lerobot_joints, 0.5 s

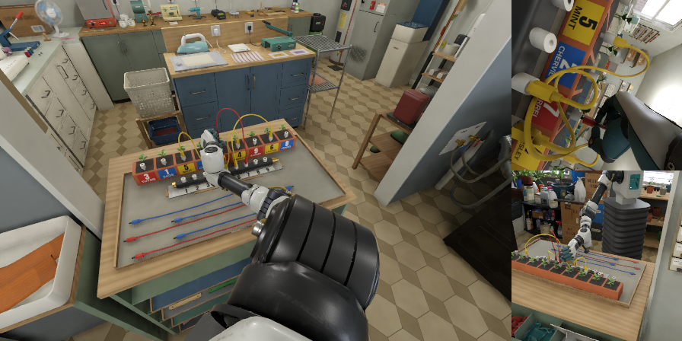R joints 12 39 60 -43 -37 12, 463 -702 140, -8 -94 -32, 100 -9 1, 0, tips 18 35 106, 19 55 108, 6 43 73, -10 40 65, -21 39 59. Torso joints 438. Base. Head -66 45. Camera 24 -81 704, 28 -64 -71, -92 -40 0
{"j1.pos": 12.1, "j2.pos": 38.5, "j3.pos": 60.0, "j4.pos": -43.0, "j5.pos": -36.9, "j6.pos": 12.3, "grip.pos": 0, "thumb_x.pos": 17.6, "thumb_y.pos": 34.9, "thumb_z.pos": 106.3, "index_x.pos": 19.0, "index_y.pos": 55.0, "index_z.pos": 107.6, "middle_x.pos": 6.3, "middle_y.pos": 43.2, "middle_z.pos": 73.3, "ring_x.pos": -9.8, "ring_y.pos": 40.0, "ring_z.pos": 65.2, "little_x.pos": -21.3, "little_y.pos": 39.4, "little_z.pos": 58.8, "t1.pos": 438.3, "forward.pos": 0.0, "left.pos": 0.0, "turn_left.pos": 0.0, "pan.pos": -66.3, "tilt.pos": 45.0}

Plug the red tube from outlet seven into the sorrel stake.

{"j1.pos": 12.5, "j2.pos": 37.7, "j3.pos": 56.1, "j4.pos": -47.3, "j5.pos": -34.5, "j6.pos": 16.8, "grip.pos": 0, "thumb_x.pos": 19.7, "thumb_y.pos": 50.5, "thumb_z.pos": 97.5, "index_x.pos": 21.8, "index_y.pos": 39.5, "index_z.pos": 98.3, "middle_x.pos": 6.3, "middle_y.pos": 43.2, "middle_z.pos": 68.1, "ring_x.pos": -9.7, "ring_y.pos": 39.9, "ring_z.pos": 59.6, "little_x.pos": -20.5, "little_y.pos": 39.5, "little_z.pos": 54.8, "t1.pos": 438.1, "forward.pos": 0.0, "left.pos": 0.0, "turn_left.pos": 0.0, "pan.pos": -66.2, "tilt.pos": 45.0}
